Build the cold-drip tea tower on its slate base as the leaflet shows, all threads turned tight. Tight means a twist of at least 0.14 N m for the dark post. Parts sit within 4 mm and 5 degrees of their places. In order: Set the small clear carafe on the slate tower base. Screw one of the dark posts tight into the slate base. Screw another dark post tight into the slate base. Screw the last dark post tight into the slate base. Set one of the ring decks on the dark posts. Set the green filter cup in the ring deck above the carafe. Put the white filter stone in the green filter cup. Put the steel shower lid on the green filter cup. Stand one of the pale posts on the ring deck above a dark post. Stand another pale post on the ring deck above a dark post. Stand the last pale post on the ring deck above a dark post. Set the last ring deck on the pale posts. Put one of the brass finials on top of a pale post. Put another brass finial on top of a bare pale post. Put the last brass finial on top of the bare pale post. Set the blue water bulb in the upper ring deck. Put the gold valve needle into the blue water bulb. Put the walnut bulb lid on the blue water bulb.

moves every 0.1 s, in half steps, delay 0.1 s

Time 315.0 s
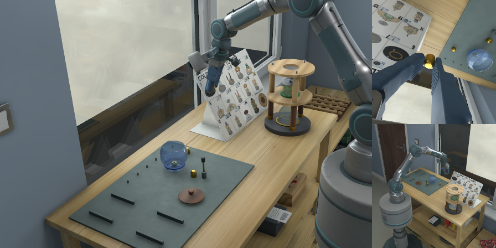C527 R517677656479597511455500411021e591574586

hold
hold
R523490508
R549482521
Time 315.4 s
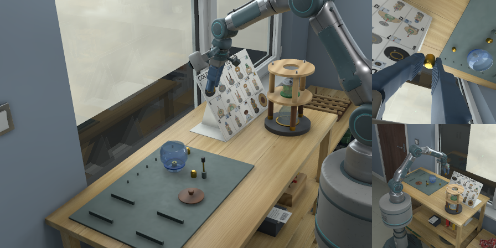C527 R517677657478597511455500411021e591574586

R581472534
R600468543
R611464549
R615464550
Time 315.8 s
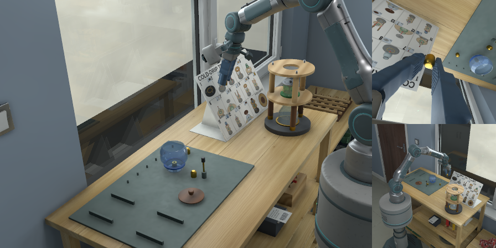C527 R535671665478597511455499411021e603570587

R615464550
R615464550
R613464550
R615464550
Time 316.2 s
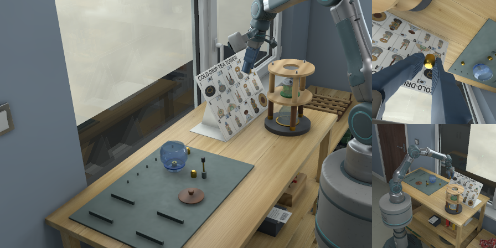C527 R557665675477597510455499411021e611567588

R615462550
R615462550
R613464550
R613464550
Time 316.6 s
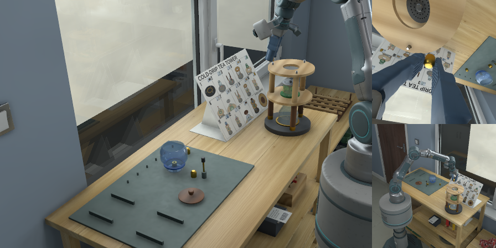C527 R582658686477597510455499411021e621567591

R611464549
R608468545
R587490537
R563516525
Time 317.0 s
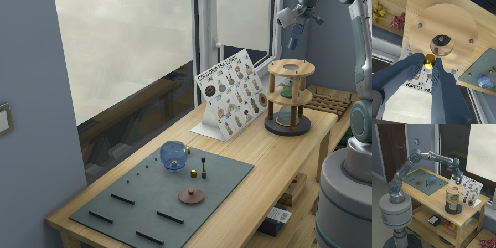C527 R605651698477597510455499411021e629570597

R532536514503502496500
R512540502
R501526496
R501508496500500500500
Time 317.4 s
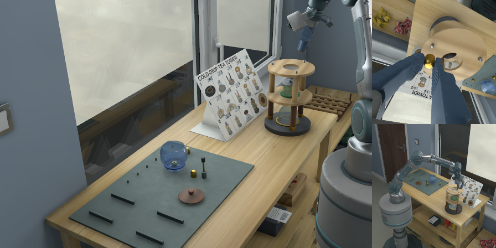C527 R614657702479597511454500411021e632573601

hold
hold
R509506495
R515518494
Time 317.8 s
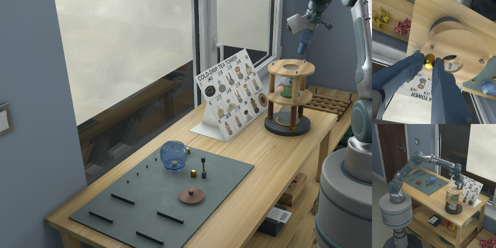C527 R614659702479597511454500411021e632573602

R513522496
R507518497
R503516496
R501514496
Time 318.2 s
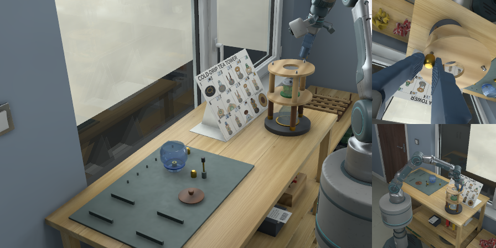C527 R616663701479597511454500411021e633573602

R501514496
R501514496
R500510498
hold
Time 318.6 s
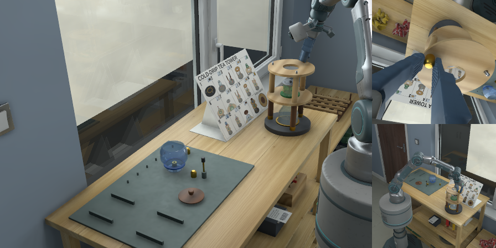C527 R617667701479597511454500411021e633574603

hold
R501498496500500500511
hold
hold
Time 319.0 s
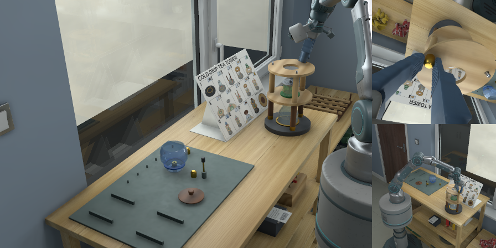C527 R617668701479597511454500411027e633574603

hold
hold
R499496496
R497496493
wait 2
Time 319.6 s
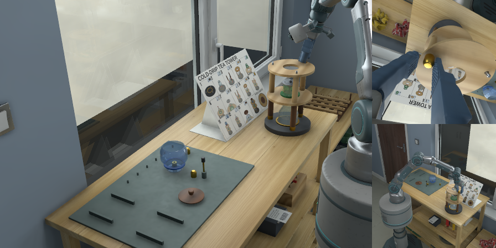C527 R616668701479597511454500411032e633574603

hold
R501474496
R499450494
R488426488
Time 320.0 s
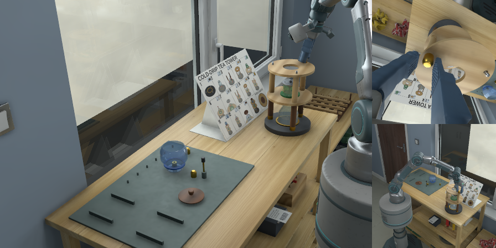C527 R616666701479597511454500411032e633574603

R471422479500496500504
R443446464500486498500
R419484452499474496500
R404514445497466495500
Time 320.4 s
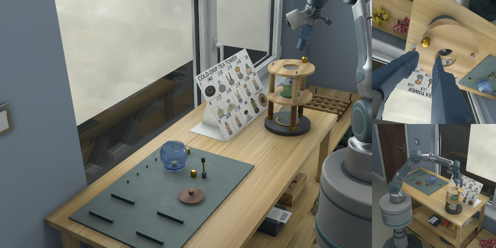C527 R610652697479597510458500409033e630570597

R400532442497464495500
R401538440499464494500
R399536440499462494500
R399536440499462496500
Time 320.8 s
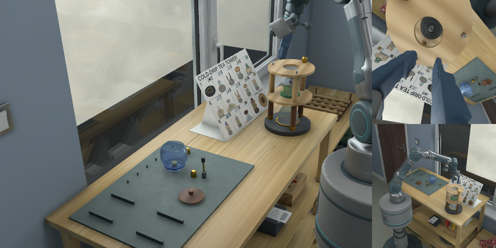C527 R589658685482598504483500402036e622568593

R400538442499464496500
R401538440501464494500
R399538440501462494500
R399538440501462496500
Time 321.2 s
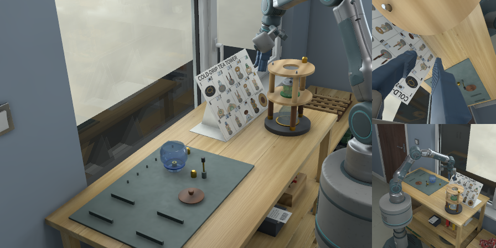C527 R567667673486599499510500401036e612569592

R400538442501464496500
R400536442501464496500
R400536442503464496500
R400536442503464496500
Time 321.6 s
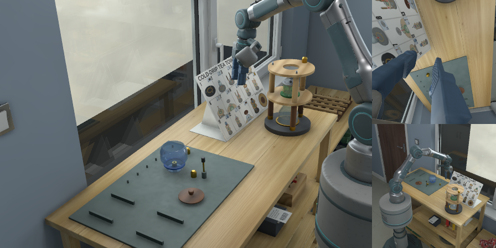C527 R545676661491600496537500407036e600573591

R401538440503464494500
R400538442503464494500
R400538442505462497500
R402544445504462499500
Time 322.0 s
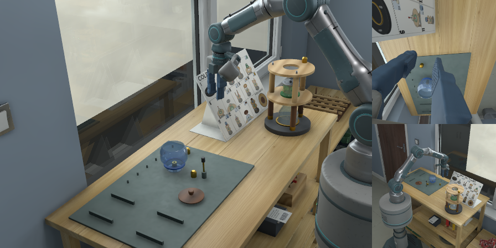C527 R523684649497600497561499421036e586579590

R407552448504464499500
R422564456504472499500
R441572466504480499500
R459576477502488500500
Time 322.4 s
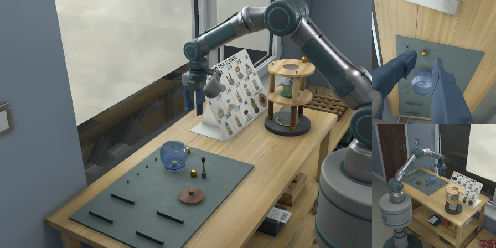C527 R504696639500600499579500439036e572589588

R474578485
R487582492
R495582495
R498568498
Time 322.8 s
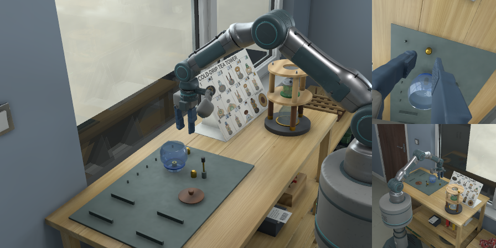C527 R497714635500600500582500443036e564599589

R500550498
R502524498
hold
hold
